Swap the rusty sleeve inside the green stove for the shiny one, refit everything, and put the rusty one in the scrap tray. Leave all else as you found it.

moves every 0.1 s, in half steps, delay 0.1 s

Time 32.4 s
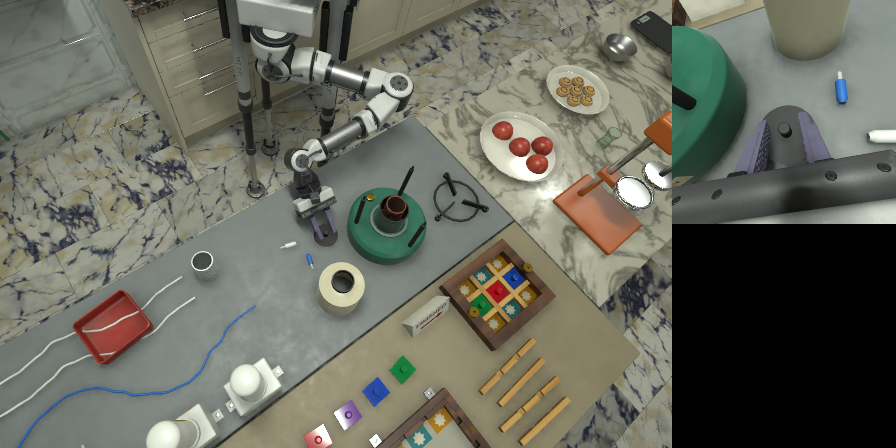C564 R523769371538567436414500449034e570722465

R499412502500500500540
R500396500500500500540
R500390500500500500536
R500390500e493440502
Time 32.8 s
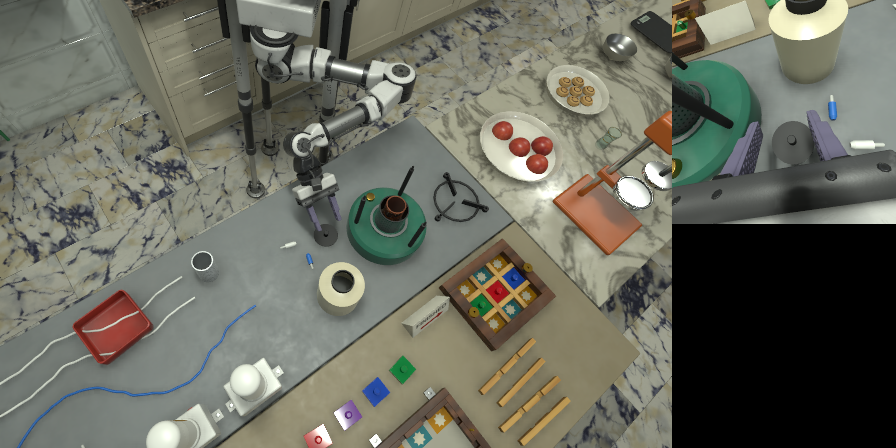C564 R523750371538567436414500449061e570714465

R502392501e494440506
R509392503
R519394507498498499500
R535400510
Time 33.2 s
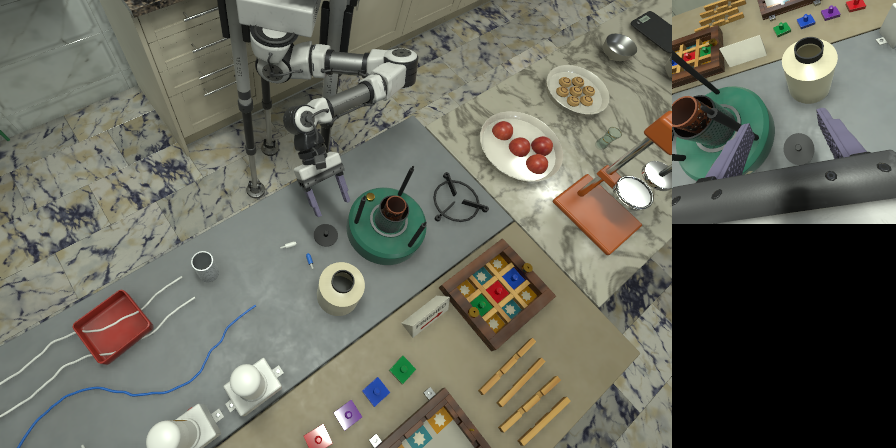C564 R524727371538567437414500449075e569701467

R555414517496498499500
R576434524497496497500
R591460529495494496500
R599488532495494496500
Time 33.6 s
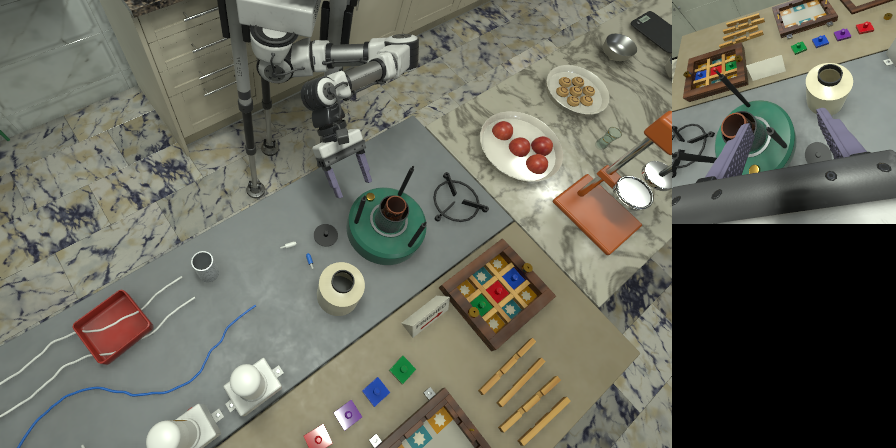C564 R537710376541565436415500447075e570697477

R603514533495494496500
R593538530494494498500
R572566523496496499500
R549580517497498497500
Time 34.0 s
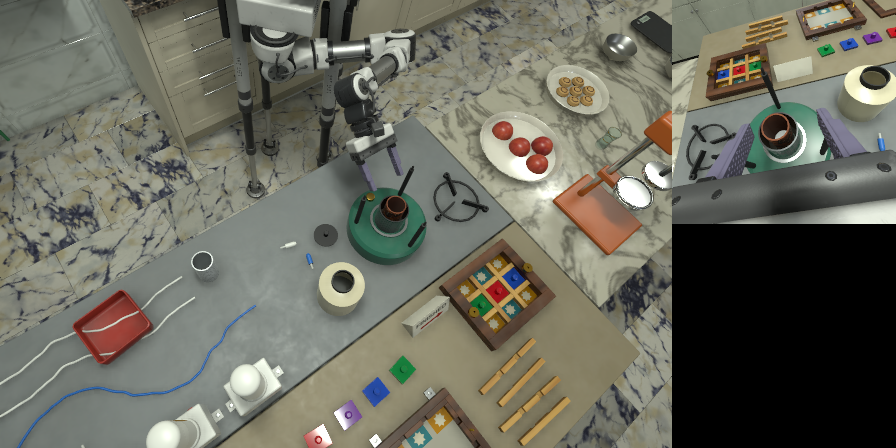C564 R558714382544562435418500443075e572706493

R526572509499498497500
R509552503
R502526501
hold
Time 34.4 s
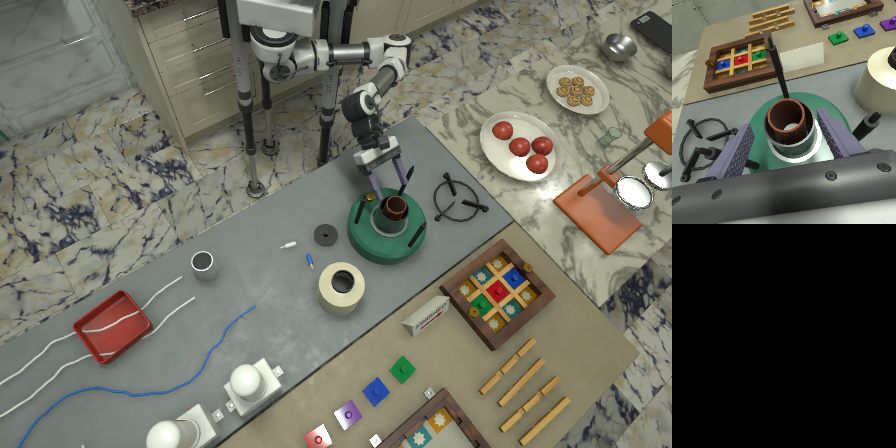C564 R563728384546561435418500443075e572717500

hold
R506512489
R513526481
R517536476
